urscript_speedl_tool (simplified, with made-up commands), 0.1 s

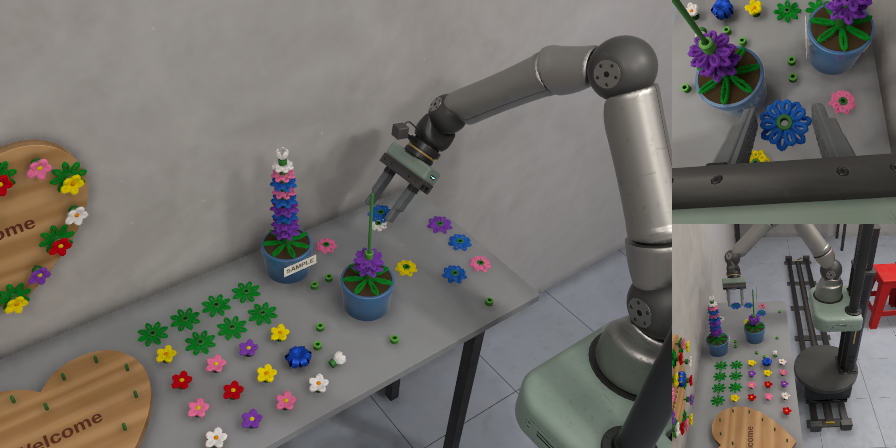R 99 905 1075, -56 71 -42, -60 0 80, 51. Camera 1050, 1 66 75, 100 -1 0

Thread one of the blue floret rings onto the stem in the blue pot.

speedl(in_tool([0.199, -0.055, -0.124, 0.08, 0.07, -0.13]), a=5)
rq_move(151)
